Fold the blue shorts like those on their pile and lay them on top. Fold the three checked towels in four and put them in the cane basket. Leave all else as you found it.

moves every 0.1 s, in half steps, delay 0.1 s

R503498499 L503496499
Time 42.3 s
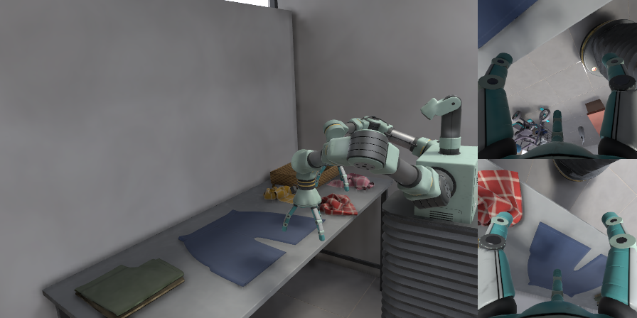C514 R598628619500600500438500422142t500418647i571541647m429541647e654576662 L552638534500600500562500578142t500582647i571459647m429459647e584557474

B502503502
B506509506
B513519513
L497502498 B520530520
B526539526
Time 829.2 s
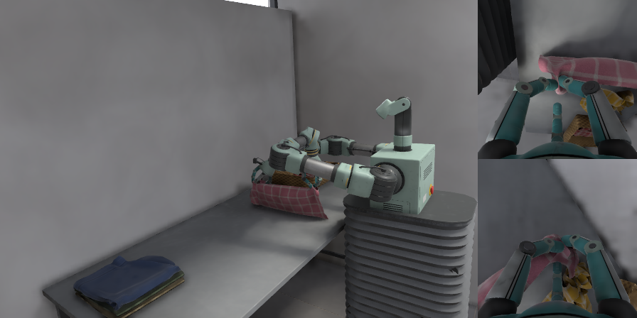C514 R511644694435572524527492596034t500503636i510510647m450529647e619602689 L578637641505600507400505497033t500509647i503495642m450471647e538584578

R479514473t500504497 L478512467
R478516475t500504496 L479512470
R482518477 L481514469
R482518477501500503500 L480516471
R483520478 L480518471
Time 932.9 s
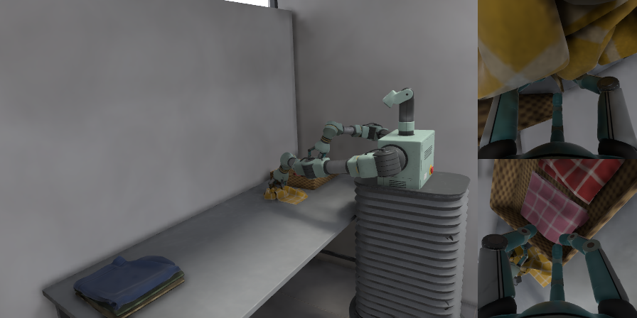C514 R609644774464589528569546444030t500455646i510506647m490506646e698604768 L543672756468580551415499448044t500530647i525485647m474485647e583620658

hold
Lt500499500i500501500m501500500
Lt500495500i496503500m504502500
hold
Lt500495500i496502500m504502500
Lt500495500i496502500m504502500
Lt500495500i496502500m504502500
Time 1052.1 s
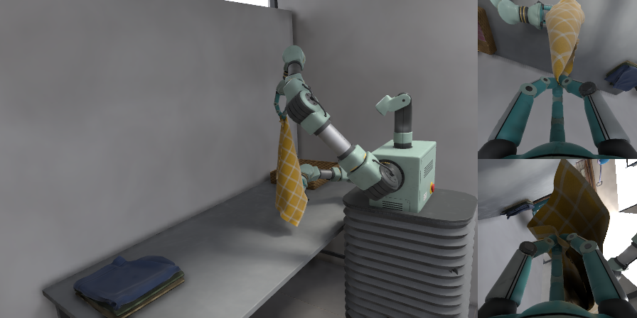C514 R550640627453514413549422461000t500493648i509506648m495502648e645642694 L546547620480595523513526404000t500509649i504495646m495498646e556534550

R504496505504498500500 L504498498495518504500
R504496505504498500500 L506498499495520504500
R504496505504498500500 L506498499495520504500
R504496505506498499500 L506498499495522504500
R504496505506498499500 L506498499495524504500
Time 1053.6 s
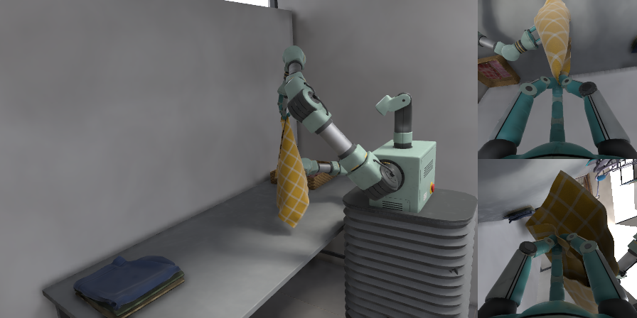C514 R551639632456524413550427454000t500493648i509506648m495502648e645635697 L548548620483596521459513410000t500509649i504495646m495497646e558532550

R503494511507498500500 L508500498494530506500
R503494511507498500500 L508502498494530506500
R503494511507498500500 L508500498494530506500
R501494513507498500500 L508502498494530506500
R501494513507498500500 L510500499492530505500
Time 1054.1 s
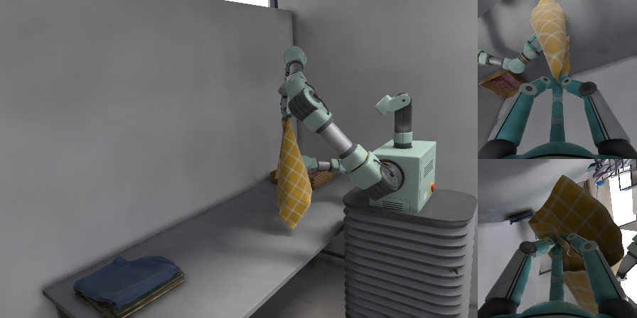C514 R551638635458528414551428452000t500493648i509506648m495502648e645632698 L549549620484596521441507420000t500509649i504495646m495497646e558532550

R501494513507498500500 L511502497492530505500
R501492513507498500500 L511500497492530505500
R503494514507498500500 L511500497494530506500
R503492514507498500500 L509500496494530506500
R503492514507498500500 L511502497494530506500
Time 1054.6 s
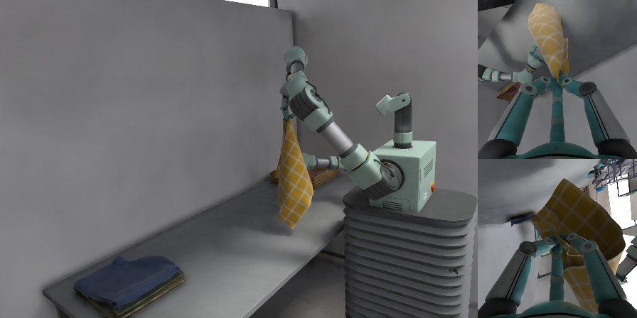C514 R551638638459532415551431449000t500493648i509506648m495502648e644629699 L551549620485597519425501434000t500509649i504495646m495498646e559531550

R501492513509498501500 L508502498495532504500
R501492513512498503500 L508502498495534504500
R500492514516496505500 L508502498495536504500
R500492514517496506500 L511504497495536504500
R500492514516494505500 L511504497497536505500
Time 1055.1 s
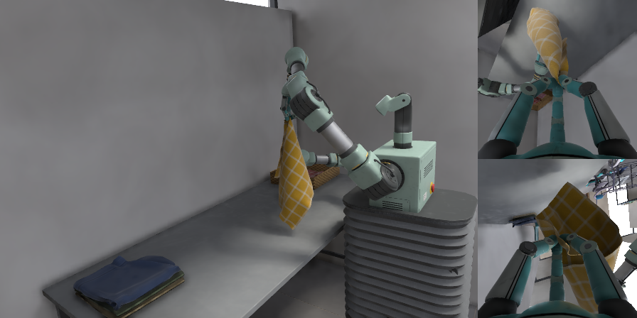C514 R551637641460539417554436445000t500493648i509506648m495502648e644624700 L552550620486597519412496453000t500510649i504496646m495498646e559531550

R499490516516494505500 L512504496497536505500
R498488518516494505500 L511504497495536504500
R497488517517496506500i457474456 L511506497495536504500
R497488517517496506500 L511506497495536504500
R496490518517496506500 L513506499497536505500
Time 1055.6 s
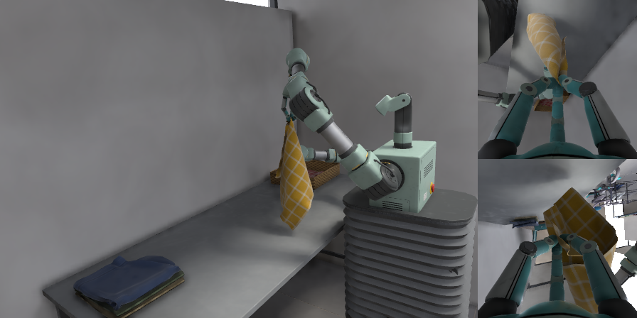C514 R550635645461546420558445440000t500493648i509506648m496502648e642619701 L554552620488597519403493476000t500509649i504496646m495498646e558532549

R496488521517496506500 L514506497497536505500
R496488521517494506500 L514508497497536505500
R496486521517494506500 L514508497497536505500
R495486523517494506500 L513508499497536505500
R493486522516496505500 L514508497497536505500
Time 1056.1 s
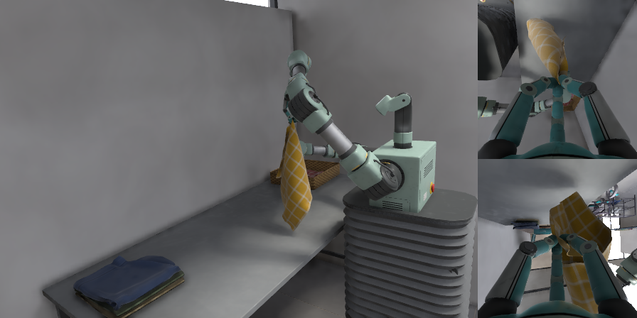C514 R549634650462554425562455436000t500493648i509506648m496502648e641613701 L557554620489597520401489502000t500509649i504496646m495498646e557532548

R493486522516496505500 L514510497494536506500
R493486522516496505500 L514510497494536506500
R494486525517496506500 L513510499497536505500
R494486525517494506500 L515510498497536505500
R493486526516494508500 L515510498497536505500
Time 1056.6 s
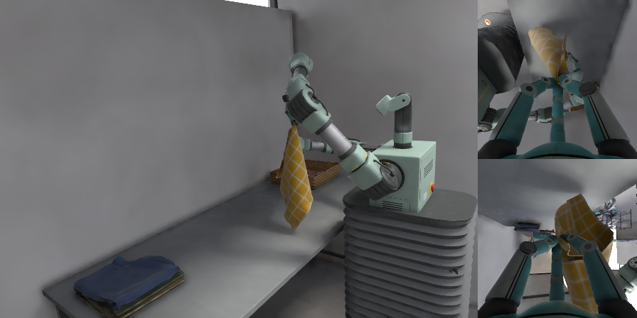C514 R548632655462560430566465434000t500493648i509506648m496501648e640608701 L559556620491598520405486527000t500509649i504496646m495498646e556533547

R492486524515496507500 L514510497495534504500
R493486522515496507500 L513510499495534504500m538520460
R493486522516496505500 L510510499496530502500
R492488521514496504500 L513508499498530503500
R494488520512496503500 L511508497498526503500
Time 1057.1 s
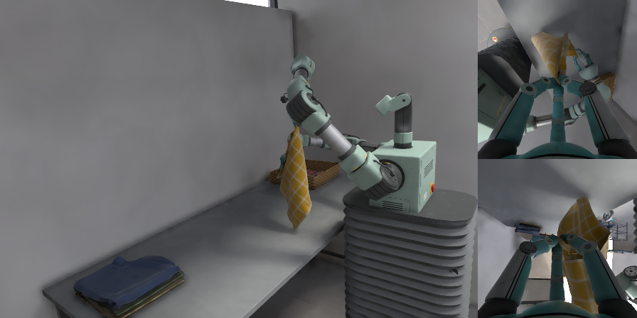C514 R546630660462566435569474433000t500493648i509506648m496501648e638603700 L562558619492598519414484548000t500510649i503496646m494500645e556534548

R494488517511498505500 L508510498498524503500
R495490516510498504500 L508508498496522502500m538518462
R495490516510498504500 L508506498498520503500
R497490512508498503500 L510504499498518503500i471526463
R497492512508498503500 L508504498498516503500i471526463
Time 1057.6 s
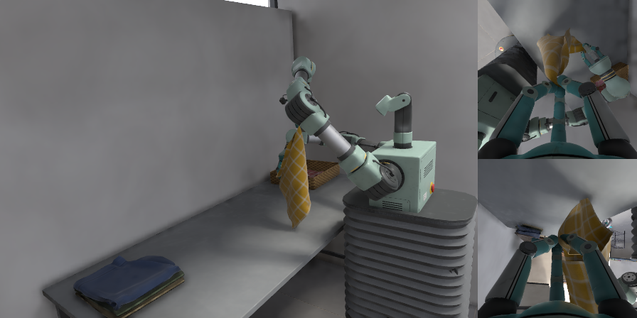C514 R544628664461569439571481433000t500493648i509506648m496501648e637600700 L563560619493598518423483561001t500509649i496493644m493502644e555535547

R496492510506498501500 L507502500499514502500m539516463
R497494508505498503500 L507502497499512502500
R500492504505498503500 L507500497
L505500496500506500500
L504498498
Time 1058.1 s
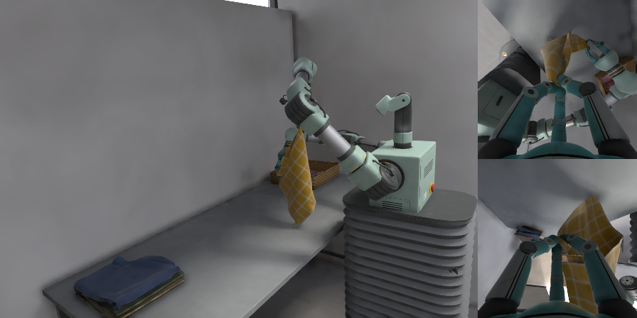C514 R544627666461571441572484433000t500493648i509506648m496501648e636598699 L564561619493598518428483567001t500509649i495493644m493502644e555535548

L503498499500502500500
hold
hold
L502498497
hold
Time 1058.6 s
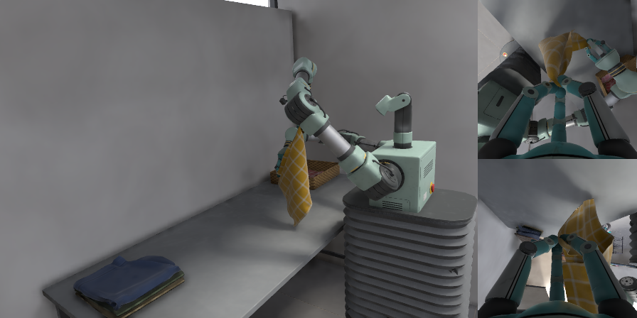C514 R544627666461571441572485433000t500493648i509506648m495501648e636598699 L564561620494598518428483567001t500509649i495493644m493502644e555535548

L502498497
hold
hold
hold
hold
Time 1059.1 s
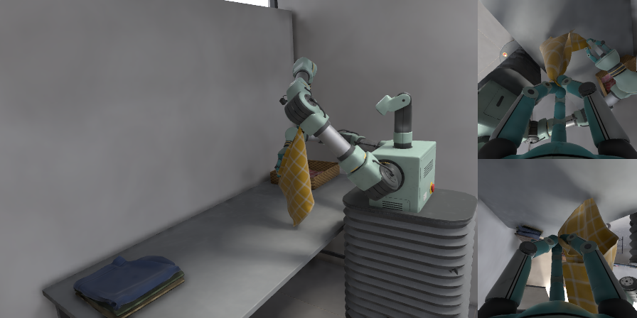C514 R544627666461571441572485433000t500493648i509506648m495501648e636598699 L564561619494598518428483567001t500509649i495493644m493502644e554535548

hold
hold
hold
hold
hold
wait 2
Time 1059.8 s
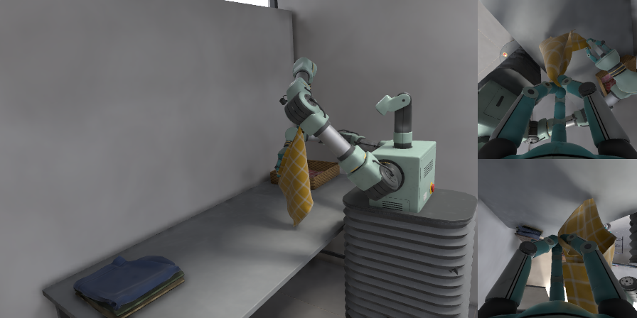C514 R544627666461571441572485433000t500493648i509506648m495501648e636598699 L564561619494598518428483567001t500509649i495493644m493502644e554535548

hold
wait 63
R501498498 L504496498500504500500
R498498496502498501500 L504496498499506502500
R494500494503496502500 L506496499499512502500
R493500493505494503500 L506496499499514502500
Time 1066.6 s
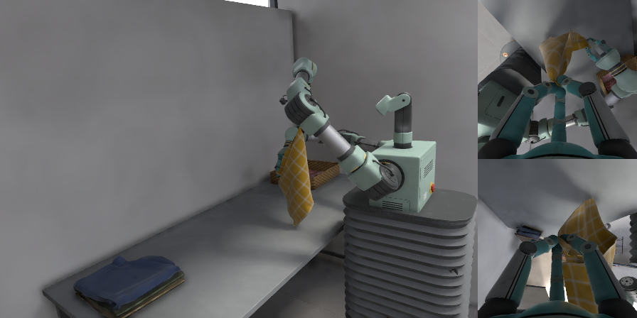C514 R543627666461571441573485433000t500493648i509507648m495501648e636598699 L564561619494598518429483569001t500509649i495493644m493502644e555535548

R489500491507494504500 L506494499501520503500
R487500490508492505500 L506492499500524504500
R484500488510490506500 L507492500500528504500
R481502488512488507500 L510492499499532506500
R480502487511488509500 L510492499500534504500
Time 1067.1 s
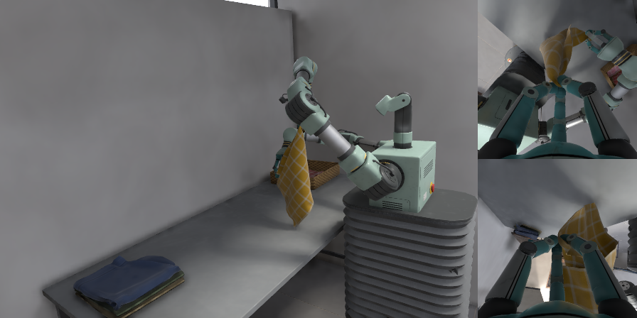C514 R541628664462573443577491437000t500493648i509507648m495501648e632597697 L565560620494598518441482579001t500509649i495493644m492502644e555534548

R480502487511488509500 L510492499499534506500
R479500485511488509500 L509492501500534504500
R481500486512488507500 L511492502499534506500i473525464
R480500483514488508500 L511494502500534504500
R480500483514488508500 L511494502499536506500
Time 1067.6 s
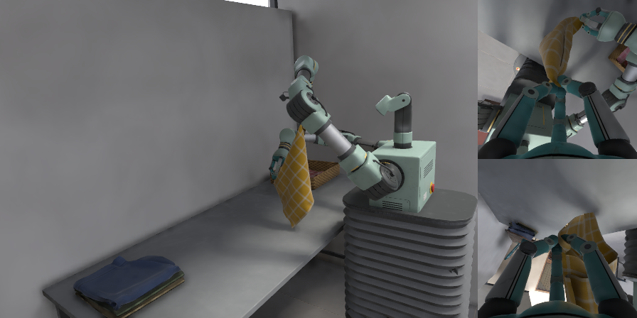C514 R536629662462575445582500443000t500493648i508507648m495501648e628596693 L567559620495598519462481590001t500509649i495493643m492502644e557533548

R480500483513490510500 L511496502500536504500
R481500481511488509500 L511496502499536506500
R483500482511488509500 L511498502500534504500
R483498482511488509500 L511498502500534504500
R481498481513488510500 L512498500501536503500m540516463
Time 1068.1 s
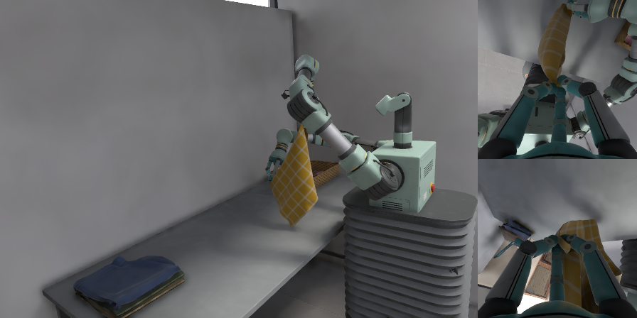C514 R532629659462577448586509451000t500493648i508507648m495501648e623595690 L568559621496598519485481597001t500509649i495493643m492502644e557533549

R481498481513488510500 L512498500501536503500
R482500479514486511500 L512498503500536504500
R482498479514486511500 L512498503500536504500
R482498479515486510500 L512498503498536503500
R482498479514486508500 L512496503499536502500
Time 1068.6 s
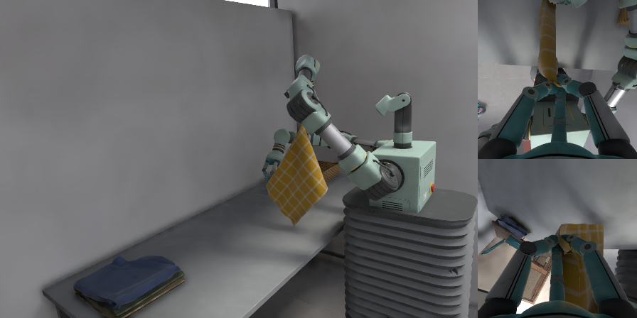C514 R527630655461579452590520460000t500494648i508507648m495501648e620594686 L570559621498598519510481598001t500509649i495493643m492502645e557533550

R481498478514486508500 L512498503499536502500
R481500478513488510500 L512498503501536503500
R482498479513488510500 L512498503501534503500
R486498482511490509500 L511496502501530503500
R489498484509490508500 L511496502501526503500m541516462
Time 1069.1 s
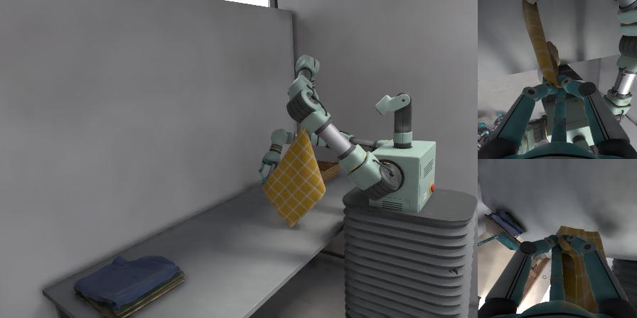C514 R523630652461580455591528471000t500494648i508507648m495501648e616592682 L572559622501598519534482592002t500508649i494493643m491502645e557533551

R492498486507492507500 L510496504501522503500i474525465
R493498489507494504500 L508498503501518503500
R495498490505496503500 L506498501499512502500
hold
L506498499500504500500
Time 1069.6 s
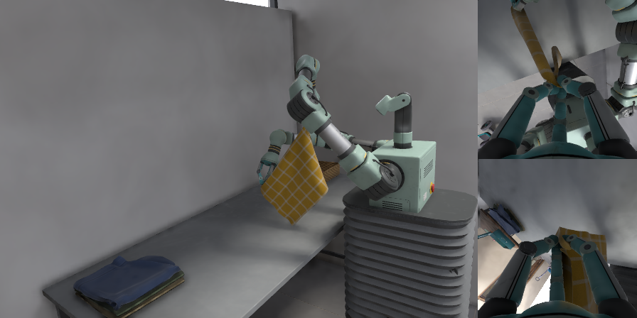C514 R521630649460581457591533477000t500494648i508507648m495501648e614592680 L573559623502598519546482587002t500508649i493494643m490503645e557533551

hold
hold
hold
hold
hold
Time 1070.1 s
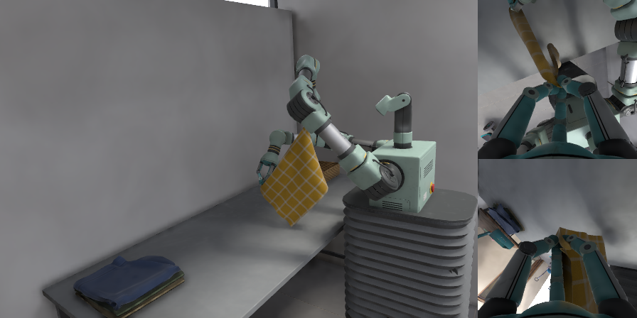C514 R521630649460581457591533477000t500494648i508507648m495501648e614592680 L573559623503598519547482586002t500508649i493494643m490503645e557533551

L503496499
R504498500
hold
hold
hold
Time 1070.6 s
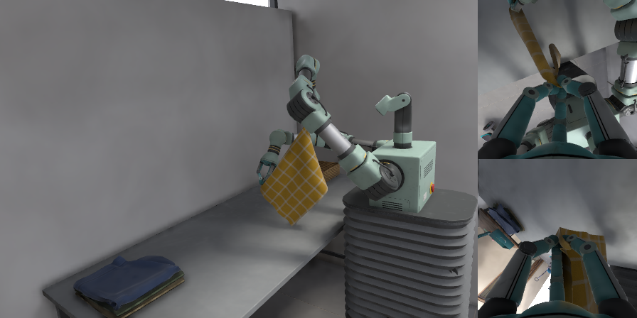C514 R521630649460581457591533477000t500494648i508507648m495501648e614592680 L573559623503598519547482586002t500508649i493494643m490503645e557533551

hold
hold
hold
hold
hold
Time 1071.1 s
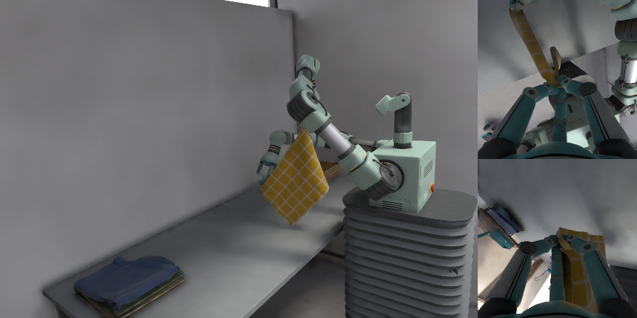C514 R521630649460581457591533477000t500494648i508507648m495501648e614592680 L573559623503598519547482586002t500508649i493494643m490503645e557533551

hold
hold
hold
hold
hold
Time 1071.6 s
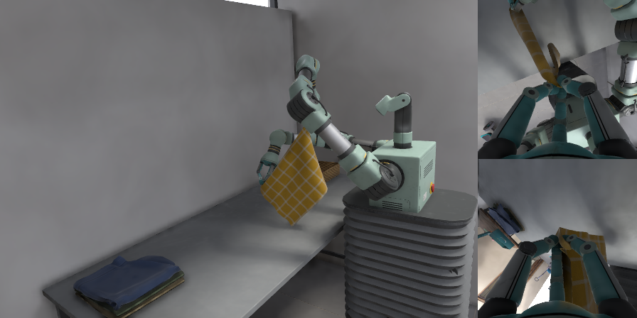C514 R521630649460581457591533477000t500494648i508507648m495501648e614592680 L573559623503598519547482586003t500508649i493494643m490503645e557533551

hold
hold
hold
hold
hold
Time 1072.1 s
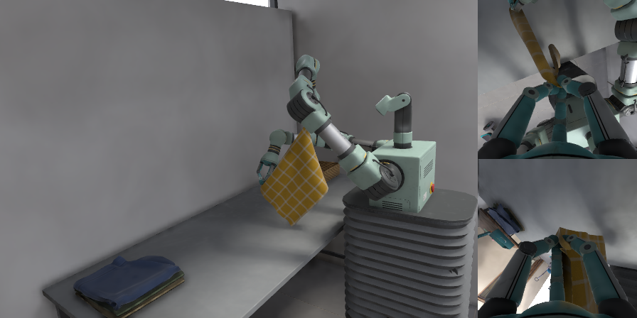C514 R521630649460581457591533477000t500494648i508507648m495501648e614592680 L573559623503598519547482586003t500508649i493494643m490503645e557533551

hold
hold
hold
hold
hold
